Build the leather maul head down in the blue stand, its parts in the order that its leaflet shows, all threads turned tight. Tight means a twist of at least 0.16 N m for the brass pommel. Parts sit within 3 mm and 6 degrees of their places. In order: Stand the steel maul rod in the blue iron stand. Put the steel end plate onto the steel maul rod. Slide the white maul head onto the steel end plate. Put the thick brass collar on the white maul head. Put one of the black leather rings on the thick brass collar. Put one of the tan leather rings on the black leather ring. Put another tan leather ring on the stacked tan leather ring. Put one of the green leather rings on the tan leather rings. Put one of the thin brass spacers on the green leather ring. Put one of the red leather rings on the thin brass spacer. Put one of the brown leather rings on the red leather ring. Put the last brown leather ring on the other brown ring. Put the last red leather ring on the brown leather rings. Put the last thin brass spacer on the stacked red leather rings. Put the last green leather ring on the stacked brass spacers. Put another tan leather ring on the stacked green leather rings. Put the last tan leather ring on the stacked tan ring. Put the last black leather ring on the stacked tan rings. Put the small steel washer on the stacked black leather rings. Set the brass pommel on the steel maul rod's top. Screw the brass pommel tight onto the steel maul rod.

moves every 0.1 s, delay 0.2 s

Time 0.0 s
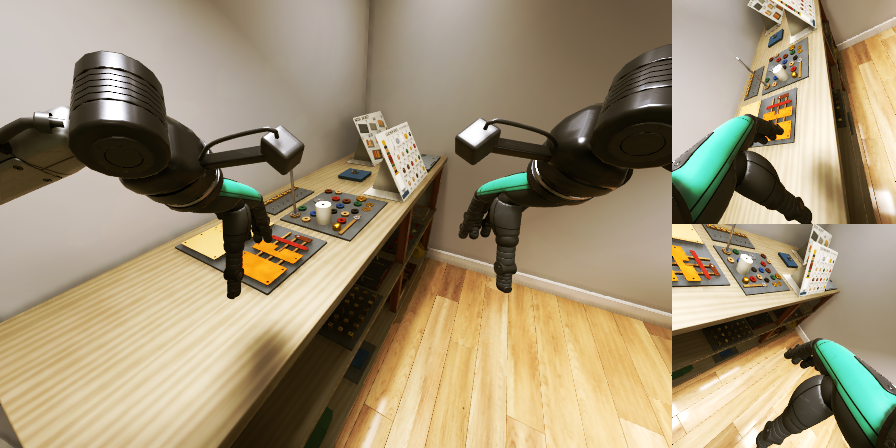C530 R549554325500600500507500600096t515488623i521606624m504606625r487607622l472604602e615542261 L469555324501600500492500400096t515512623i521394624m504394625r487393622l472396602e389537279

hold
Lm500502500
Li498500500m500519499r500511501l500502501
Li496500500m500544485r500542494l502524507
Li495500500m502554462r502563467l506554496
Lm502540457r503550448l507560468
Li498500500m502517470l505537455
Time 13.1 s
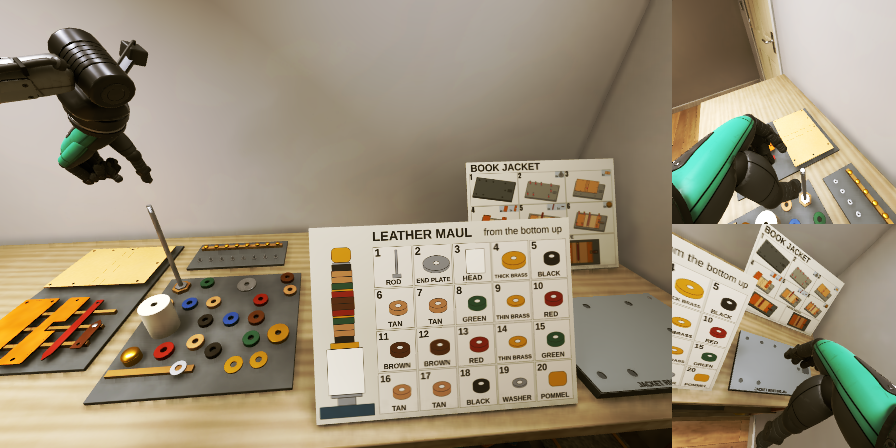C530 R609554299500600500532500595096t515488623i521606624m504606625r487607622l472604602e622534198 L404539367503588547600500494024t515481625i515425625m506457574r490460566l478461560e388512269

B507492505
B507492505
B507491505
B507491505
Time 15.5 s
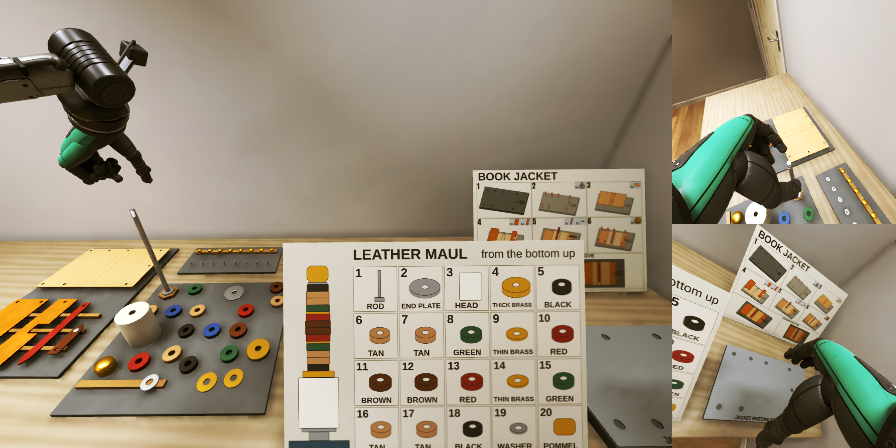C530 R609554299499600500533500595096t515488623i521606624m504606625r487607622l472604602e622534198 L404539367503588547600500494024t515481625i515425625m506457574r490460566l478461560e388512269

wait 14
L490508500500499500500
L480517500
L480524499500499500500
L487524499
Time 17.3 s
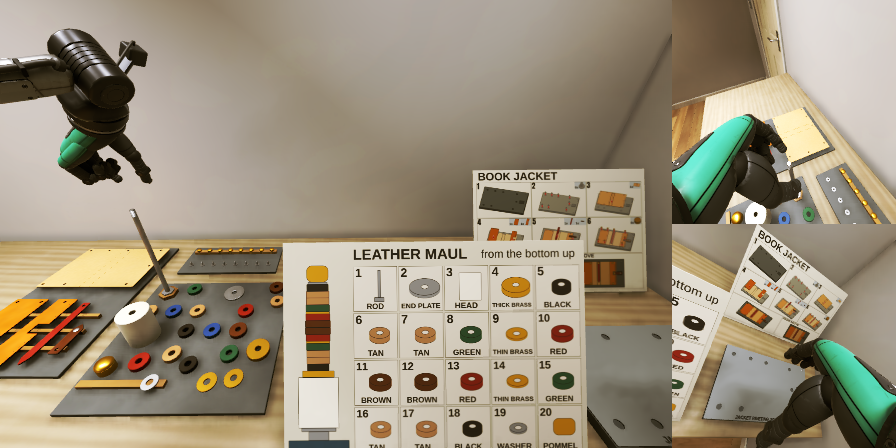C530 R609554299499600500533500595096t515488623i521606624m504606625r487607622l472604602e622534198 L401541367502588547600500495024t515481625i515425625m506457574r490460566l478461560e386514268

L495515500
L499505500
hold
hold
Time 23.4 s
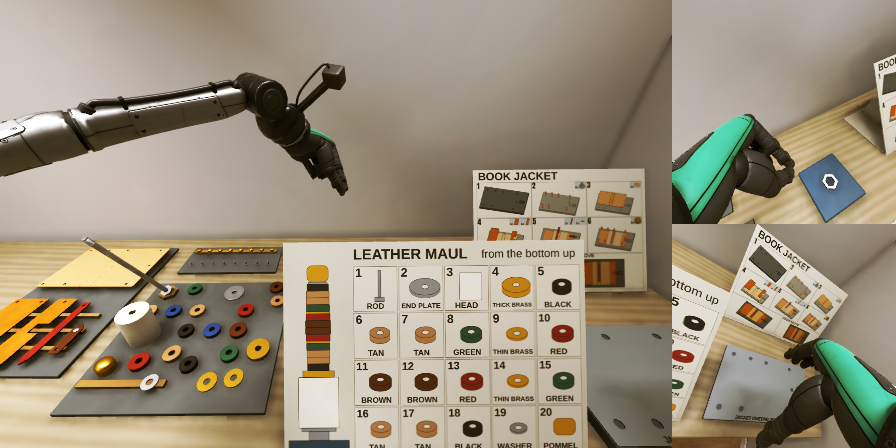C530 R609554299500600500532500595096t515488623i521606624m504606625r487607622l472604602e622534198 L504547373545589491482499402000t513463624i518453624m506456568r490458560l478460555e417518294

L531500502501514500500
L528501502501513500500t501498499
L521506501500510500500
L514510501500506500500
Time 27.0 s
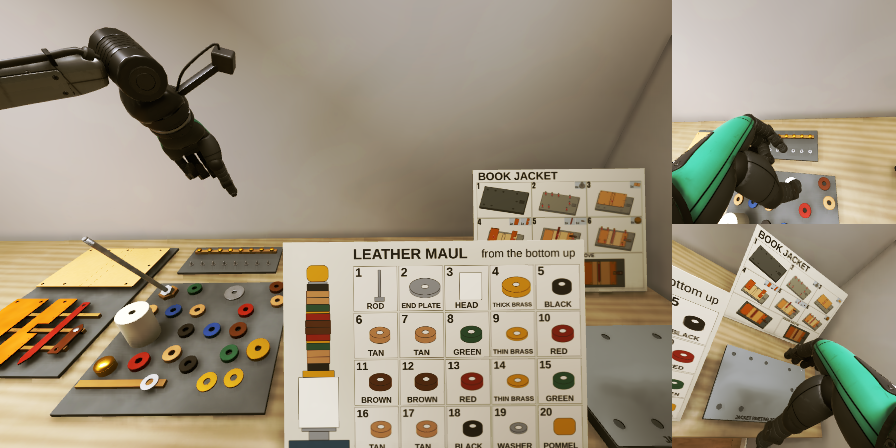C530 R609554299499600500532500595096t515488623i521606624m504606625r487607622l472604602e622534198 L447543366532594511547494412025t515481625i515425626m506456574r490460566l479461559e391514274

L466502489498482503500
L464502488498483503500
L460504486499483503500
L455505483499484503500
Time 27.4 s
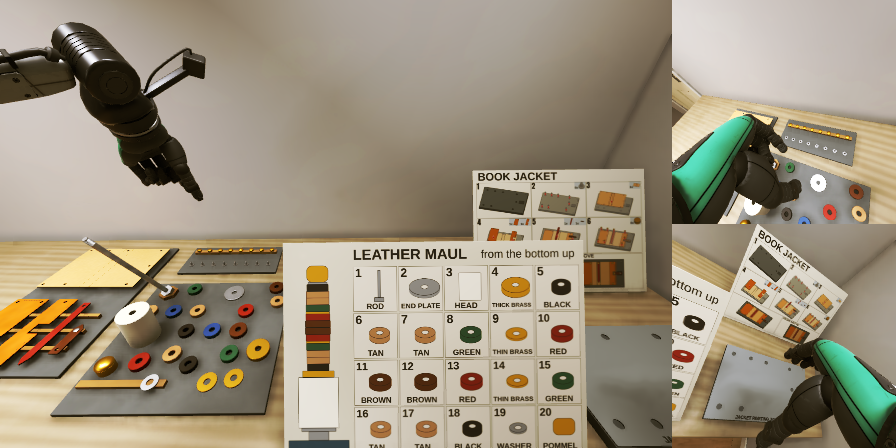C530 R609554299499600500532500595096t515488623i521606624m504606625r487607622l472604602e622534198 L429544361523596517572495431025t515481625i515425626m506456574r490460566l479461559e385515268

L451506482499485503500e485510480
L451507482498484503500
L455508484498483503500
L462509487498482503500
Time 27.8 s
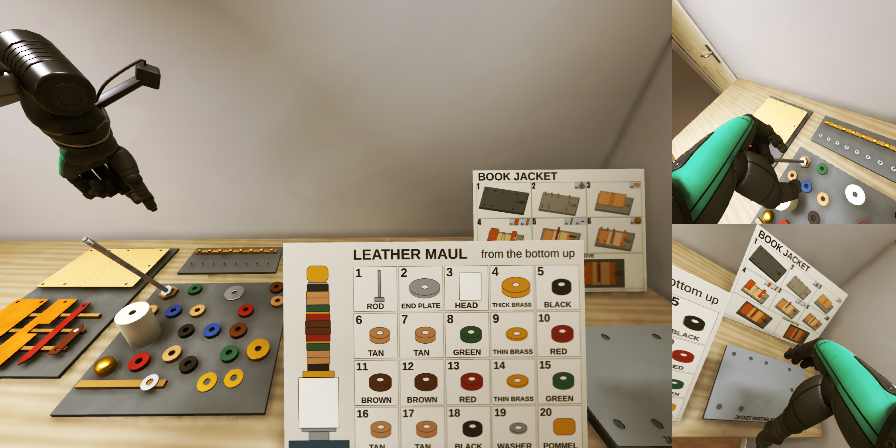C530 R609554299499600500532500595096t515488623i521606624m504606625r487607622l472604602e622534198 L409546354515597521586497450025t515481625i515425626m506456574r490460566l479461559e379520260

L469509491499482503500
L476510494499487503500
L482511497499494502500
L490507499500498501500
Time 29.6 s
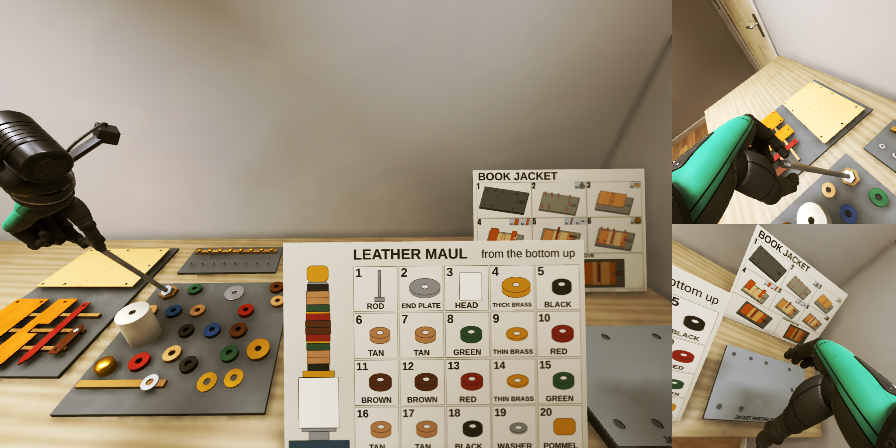C530 R609554299499600500532500595096t515488623i521606624m504606625r487607622l472604602e622534198 L389564349506597522596500473013t515473624i515434626m506456574r490460566l479461559e375529254

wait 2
L501498500t500498500i500502500
L502496500t500495499i500504499
Lt500498500i500502500
Lt500496499i500504499r500500499
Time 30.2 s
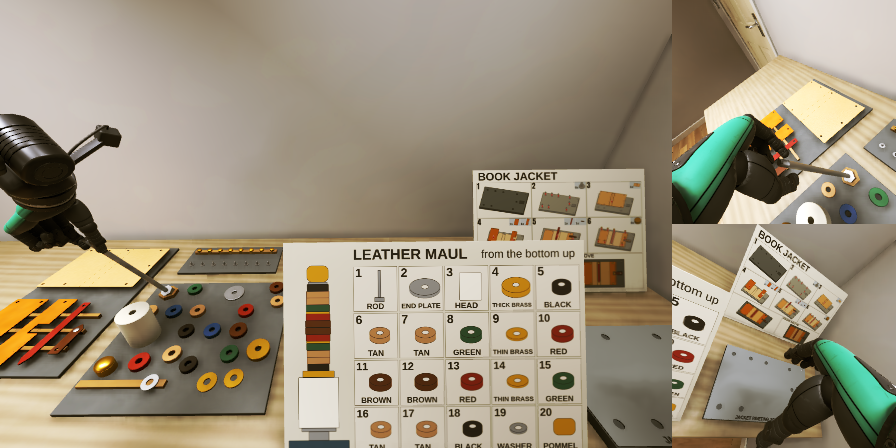C530 R609554299499600500532500595096t515488623i521606624m504606625r487607622l472604602e622534198 L389564349506597522596500473012t515472624i515434625m506456574r490460566l479461559e375528254

Lt500501500i500499500r499500500
hold
Lt500500501i500500501
Lt500497501i500503501
Lt500496500i500504500r501500500
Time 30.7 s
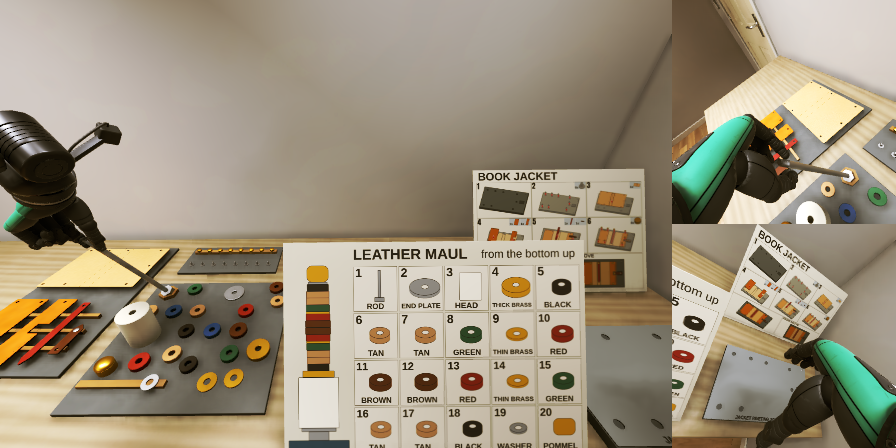C530 R609554299499600500533500595096t515488623i521606624m504606625r487607622l472604602e622534198 L389564349506597522596500473009t515470624i516436625m506456574r490460566l479461559e375528254

Lt500494500i501506500
Lt500495500i501506500
Lt500495500
Lt499495500i500506500
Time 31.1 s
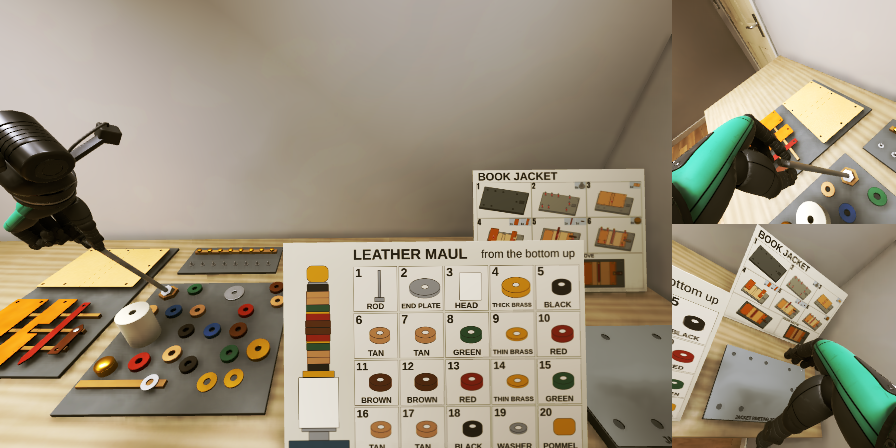C530 R609554299499600500533500595096t515488623i521606624m504606625r487607622l472604602e622534198 L389564349506597522596500473001t515465625i516441626m506456574r490460566l479461559e375528254

Lt499495500i500506500
Lt500498499i500503499
Lt501493498i501507498m500500499r500500499l500500499
Lt501494498i501506498m500500497r500500497l501500497
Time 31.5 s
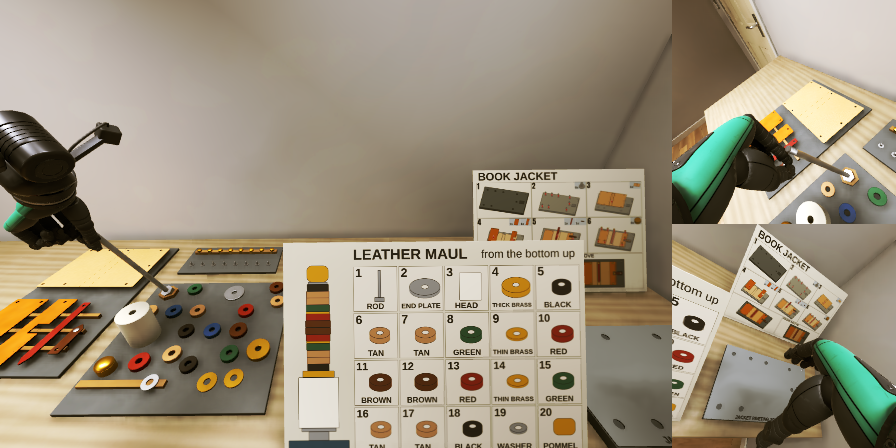C530 R609554299499600500533500595096t515488623i521606624m504606625r487607622l472604602e622534198 L389564349506597522596500473000t515460625i516447626m506456574r490460566l479461559e375528254

hold
Lm500500497r500500497
Lt501496499m500500497
L499500500t500500499i500500499m500500499r499500500
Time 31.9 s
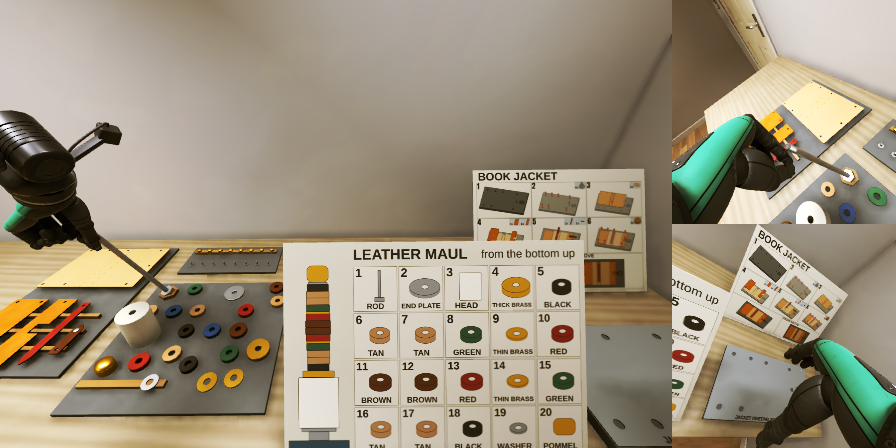C530 R609554299499600500533500595096t515488623i521606624m504606625r487607622l472604602e622534198 L389564349506597522596500473000t515459624i517448626m506456570r491460562l479461557e375528254

L497500499t500509500i499490501m500500503r500500502l500500501
L496500499t500515500i498483501m500500505r500500502l500500503
L497499500t500514500i499486500m500500502r500500502
L497498501m500500502r500500502
L497498501l500500501
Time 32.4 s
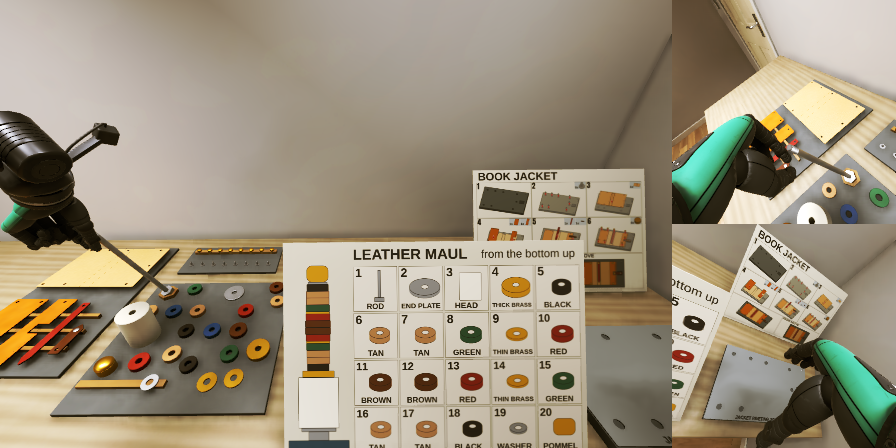C530 R609554299499600500533500595096t515488623i521606624m504606625r487607622l472604602e622534198 L388564349506597522596500473009t515470624i515436626m506456573r490460564l479461558e374529254

L497499500
L497500500
hold
hold
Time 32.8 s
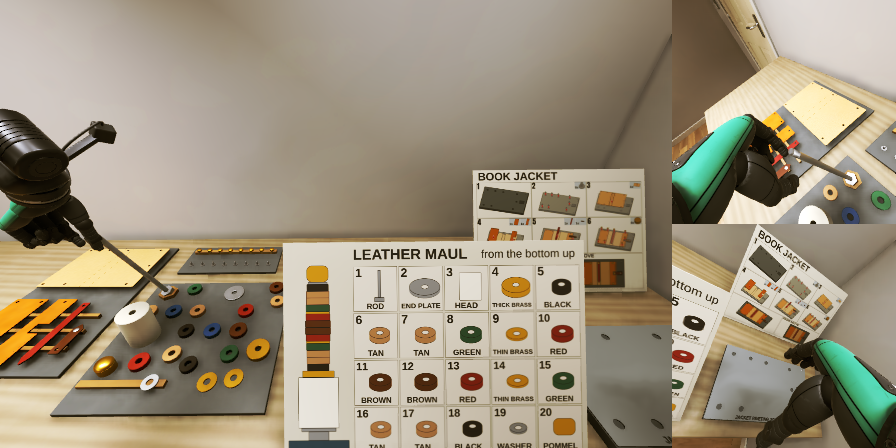C530 R609554299499600500533500595096t515488623i521606624m504606625r487607622l472604602e622534198 L387563349506597522596500473016t515475624i515432625m506456575r490460566l479461560e374529254

hold
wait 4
L501499504500503500500t500496500i500503500
L502497509500506500500t500498500i500502500m500500499r500500499l500500499
L502497511500508500500m500501500r499500500l500499500
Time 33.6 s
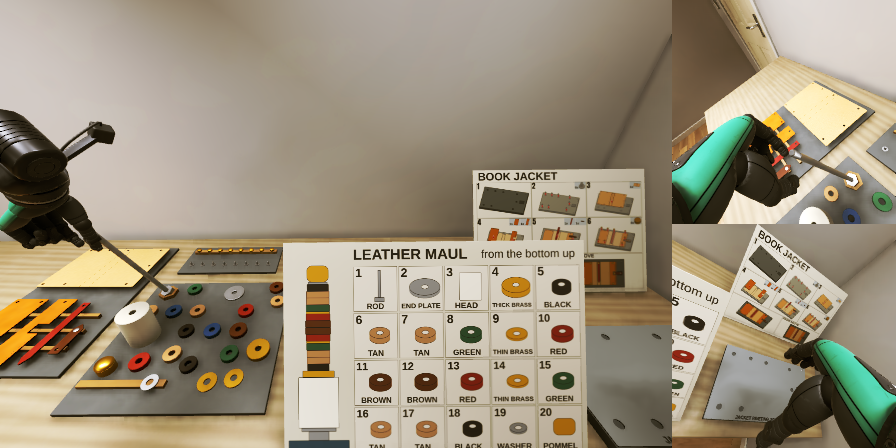C530 R609554299499600500533500595096t515488623i521606624m504606625r487607622l472604602e622534198 L387563350506597522596500472015t515474624i515432625m506456575r490460566l479461560e374529254

L502497510500508500500i500501500
L501498507t500498500i500502500m500500499r500500499l500500499
Lt500501500i499500500m500499500r500500501l500501500
Lt500498500i500502500m500500499r500500499l500500499
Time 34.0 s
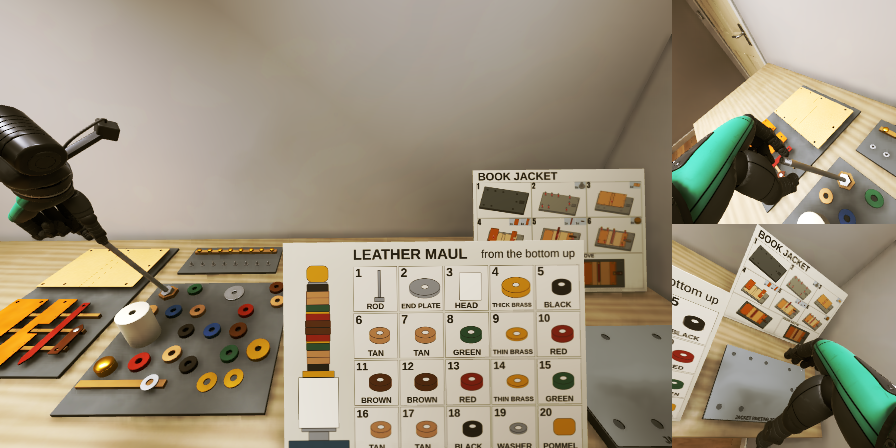C530 R609554299499600500533500595096t515488623i521606624m504606625r487607622l472604602e622534198 L388562354508597521593500463012t515473624i516434625m506457574r490460566l479461560e375528255

Li500501500m500500501r500500501l500500501
Li500503500m500500499r500499500l501500500
Lt500498500r500499499l501500499
Li500502500m500500501r500500501l501500500
Lt500496500i501504500m500500501r500500501
Ll500500501
Lt500496500i500503500
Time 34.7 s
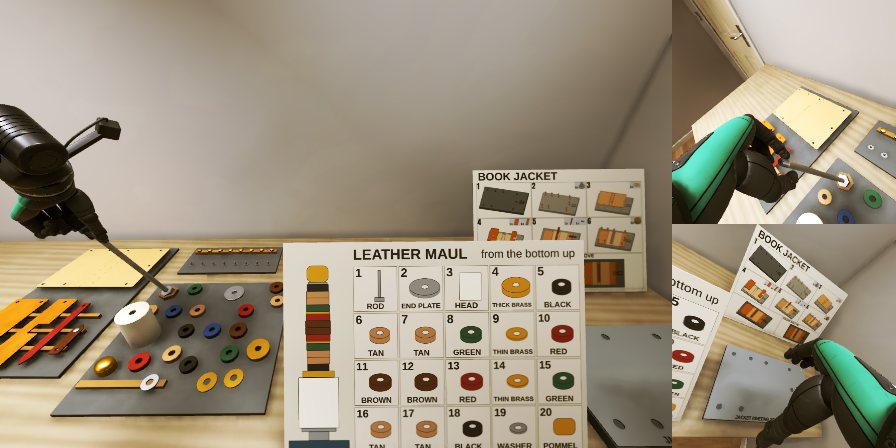C530 R609554299499600500533500595096t515488623i521606624m504606625r487607622l472604602e622534198 L388562354508597521593500462007t515469624i516438626m506457574r490460566l479461559e375528255

Lt500499500
Lt500499500i500504499m500500498r500500498l500500499
Lt500501500i500502499m499500500r500501500l501500500
Lt500498499i500503499m500500499r500500499l500500499
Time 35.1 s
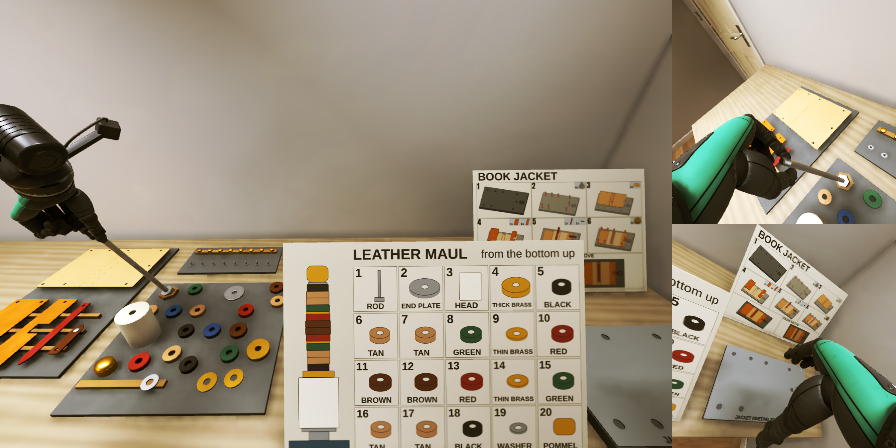C530 R609554299499600500533500595096t515488623i521606624m504606625r487607622l472604602e622534198 L388562354508597521593500462002t515466624i516441626m506456574r490460566l479461560e375528255

Lm500500499r500500499l500500498
Lt500498500m500500498r500499498
Lm500500498r500499498
hold
Lr500500499l500499499
Li500502500m500500499
hold
L501499502501500499500t500498499
L502499504502500499500
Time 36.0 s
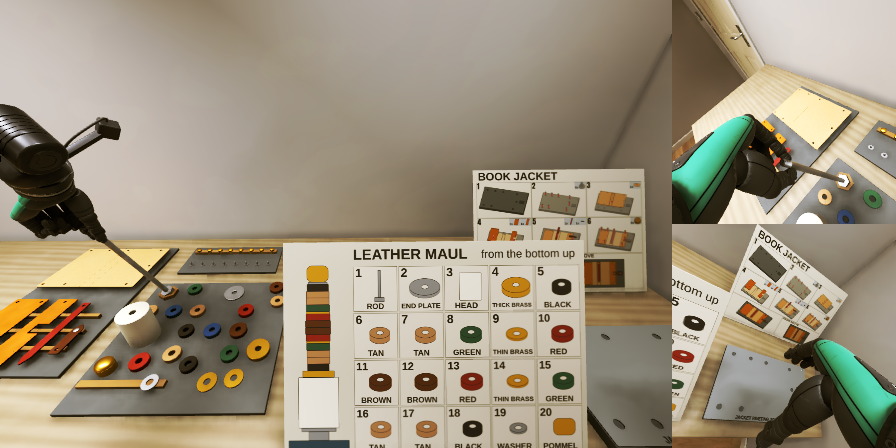C530 R609554299499600500533500595096t515488623i521606624m504606625r487607622l472604602e622534198 L388562354508597521593500462001t515466624i516444625m506456570r490459563l478460556e375528255

L503499506503501499500t500498500
L504498508505501499500m500500501l501500501
L505498510506500498500r500500501
L506499511506500498500t500499500i500501500
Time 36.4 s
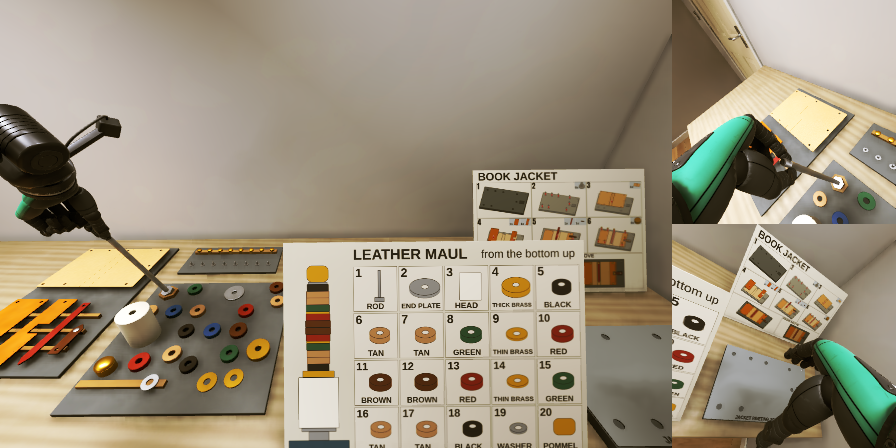C530 R609554299499600500533500595096t515488623i521606624m504606625r487607622l472604602e622534198 L389561357510596525592501462001t515465624i516444625m506456570r490459563l478460557e375528256

L506499512506500498500m500500501
L506499512506500497500
L506499512506500497500r500500501l500501501
L506500511506500497500m500500501
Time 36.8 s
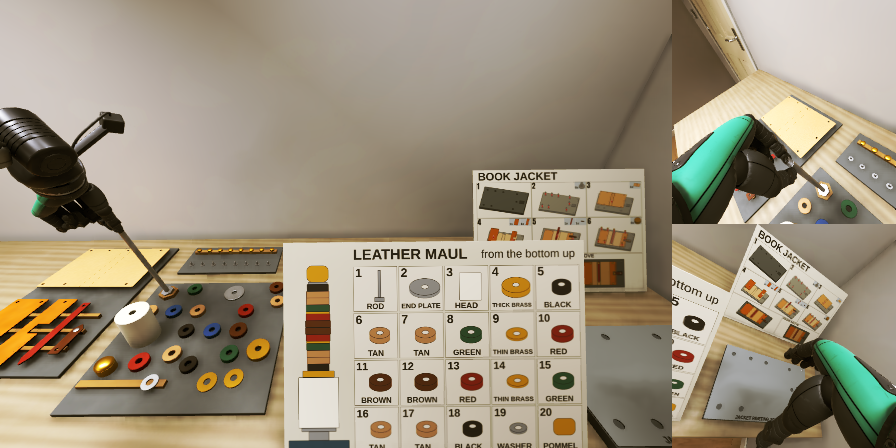C530 R609554299499600500533500595096t515488623i521606624m504606625r487607622l472604602e622534198 L392561362513593534592501462000t515465625i516444626m506456572r490459564l479460557e376528257

L506500510506500498500t500498500
L505500509505500498500i500498500
L503500507504500499500t499500500i500497500m500500502r500500502l500500501
L502500505503500499500t500501500
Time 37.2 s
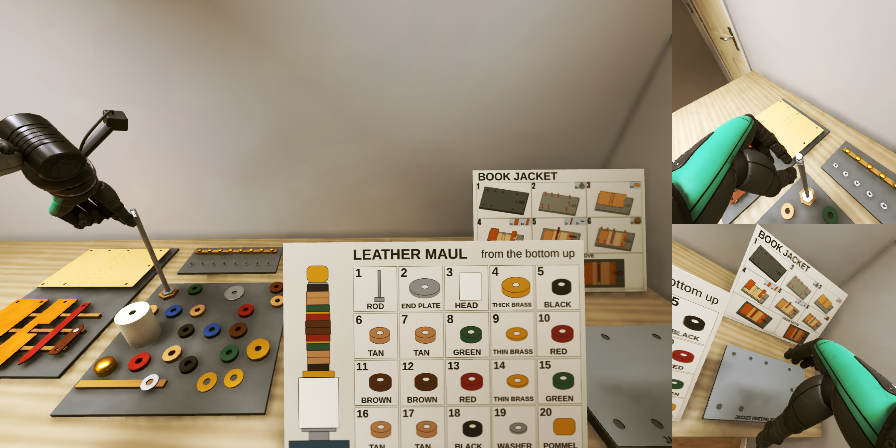C530 R609554299499600500533500595096t515488623i521606624m504606625r487607622l472604602e622534198 L394561366516590540592500462000t515464625i516444625m506456572r490459564l479461558e376528258

Lt500501500
hold
hold
hold
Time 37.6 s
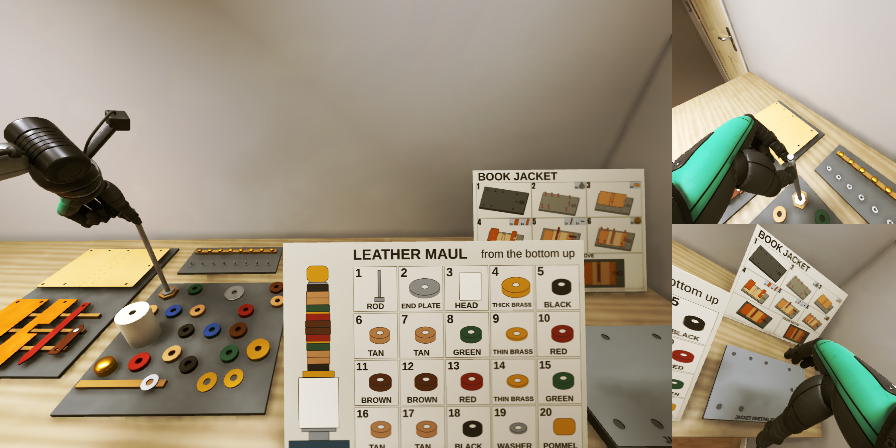C530 R609554299499600500533500595096t515488623i521606624m504606625r487607622l472604602e622534198 L395561368517589543592500462001t515465625i516442625m506456574r490459566l478461559e377528259

Lt500501500
Lt500504500i499496500
Lt500504500
hold
hold
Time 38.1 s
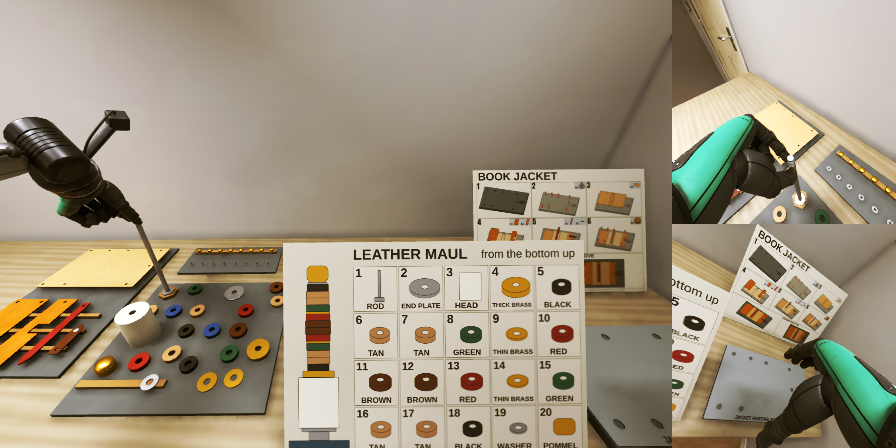C530 R609554299499600500533500595096t515488623i521606624m504606625r487607622l472604602e622534198 L395561368517589543592500462004t515467625i516440625m506456574r490459566l478461559e377528259

Li500499500
hold
L500499501
hold
L501499502500500499500
L501499502
hold
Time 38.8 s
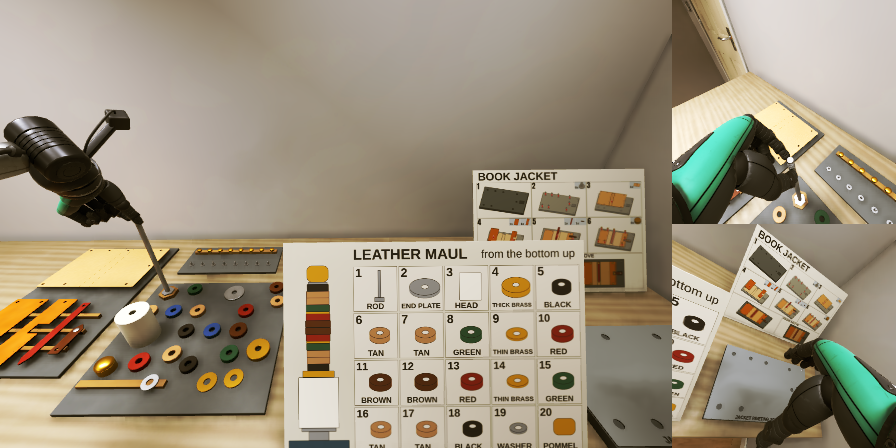C530 R609554299499600500533500595096t515488623i521606624m504606625r487607622l472604602e622534198 L395561368518589543592500462007t515469625i515438625m506456574r490459566l478461559e377527259

hold
hold
L501500500
L502500500
hold
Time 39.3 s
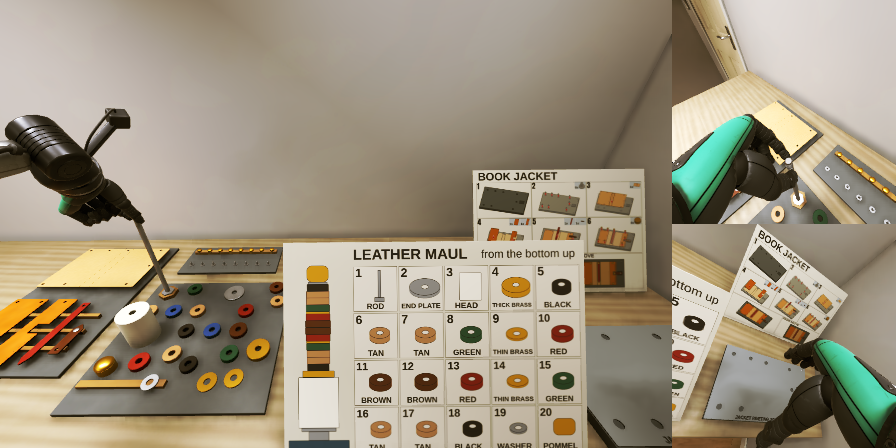C530 R609554299499600500532500595096t515488623i521606624m504606625r487607622l472604602e622534198 L395560369518588543592500462007t515469625i515438625m506456574r490459566l478461559e377527259

L501499500
hold
hold
Lt500496500i500503500
Lt500497499i500502499
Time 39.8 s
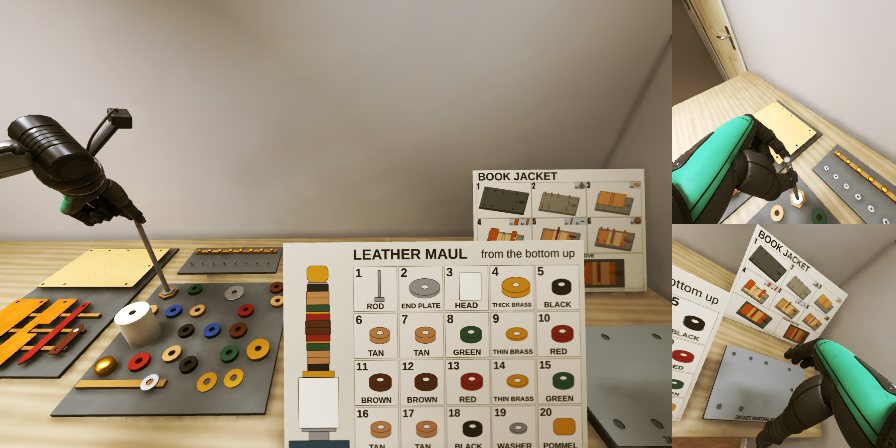C530 R609554299499600500533500595096t515488623i521606624m504606625r487607622l472604602e622534198 L396560369518588543592500462007t515469625i515438625m506456574r490459566l478461559e377527260

Lt501495499i501504499m500500497r500500498l500500498
L500500500t500499500i500500501m499500500r500501500l501500500
Lt500497500i500503500m500500499r500500499l501500500
Lt500497499m500500498r500500498l500499499
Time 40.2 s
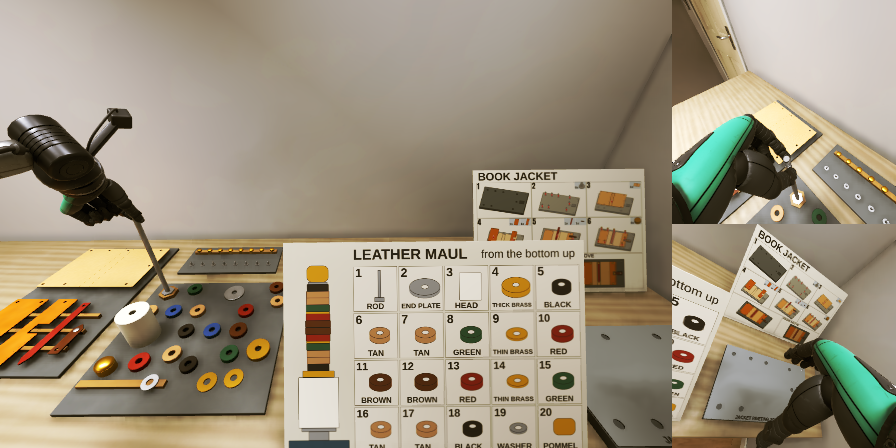C530 R609554299499600500533500595096t515488623i521606624m504606625r487607622l472604602e622534198 L396560369518588543592500462001t515465624i516441625m506456573r490459565l478461558e377527260

Lt500496499i500504499m500500497r500500497l500500498
Lm500500497r500500497l500500498
Lm500500497l500499498
Lt500496499r500499498l500499498
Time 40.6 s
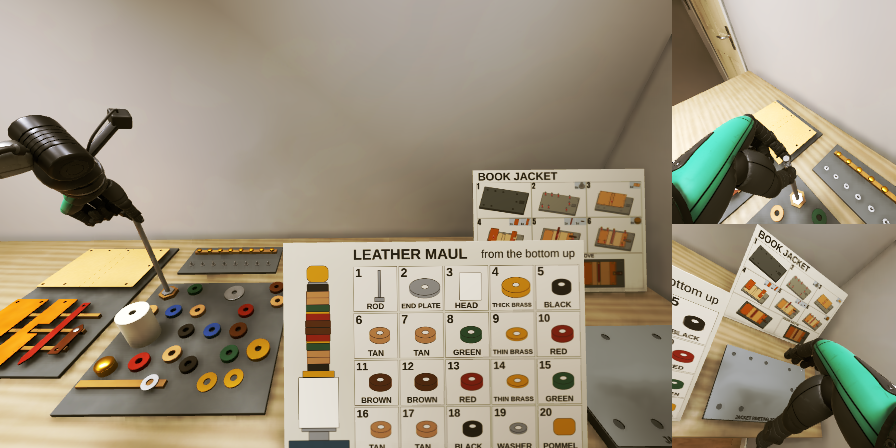C530 R609554299499600500533500595096t515488623i521606624m504606625r487607622l472604602e622534198 L396561369518588543592500462000t515464624i516442625m506456571r490460563l479461557e377527260

hold
hold
Lt501492498i501507498m500500499
Lt501489497i502510496m500500497r499499498l500499498
Li502510496r499500497
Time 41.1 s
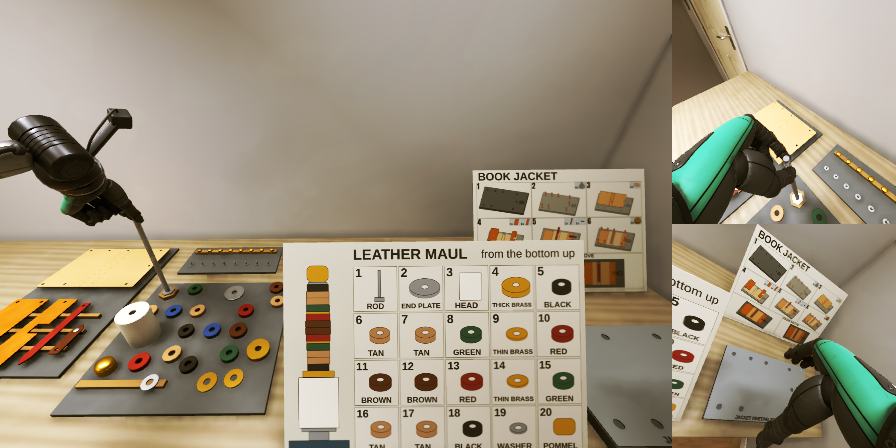C530 R609554299499600500533500595096t515488623i521606624m504606625r487607622l472604602e622534198 L396561369518588543592500462000t515463624i516442625m506456568r490459561l478460555e377527260

Lm500500497r500499497l500499498
Li501510497m500500497r500499497l500499498
hold
Lm500499498r500499498
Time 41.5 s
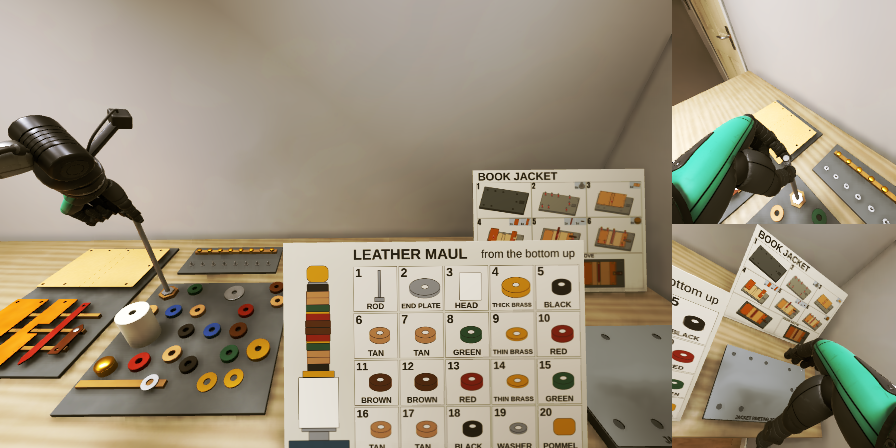C530 R609554299499600500533500595096t515488623i521606624m504606625r487607622l472604602e622534198 L396561369518588543592500462000t515463624i516442625m506456565r490458557l478458552e377527260

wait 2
L500498500
L500497500
L500495500
L500494500
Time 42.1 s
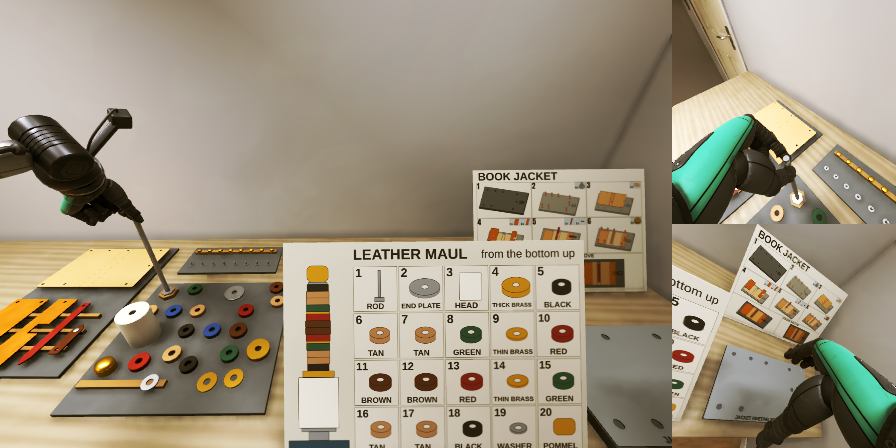C530 R609554299499600500532500595096t515488623i521606624m504606625r487607622l472604602e622534198 L396560369518588543592500462000t515463624i516443625m506455563r490457556l478458551e377527260

hold
hold
L500498499
hold
